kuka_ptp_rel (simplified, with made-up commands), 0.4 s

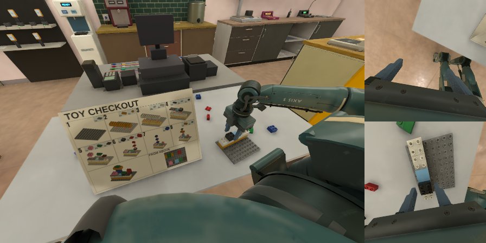R joints 100 93 -113 124 -98 79 -57, 313 -403 76, 0 0 -100, -100 3 0, 45. L joints 103 100 -78 131 105 -111 34, 261 400 248, 0 0 -100, 0 -100 0, 110. Torso joints 354. Base. Head -29 45. Camera 101 -39 505, 62 -34 -70, -48 -88 0

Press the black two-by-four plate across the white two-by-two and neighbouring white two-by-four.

R: PTP_REL {A1 4.26, A2 -14.19, A3 -1.01, A4 -12.05, A5 6.44, A6 0.21, A7 7.02}
L: PTP_REL {A1 1.50, A2 0.13, A3 -1.79, A4 0.15, A5 -0.38, A6 0.08, A7 -0.05}
SET_torso({t1 2.1})
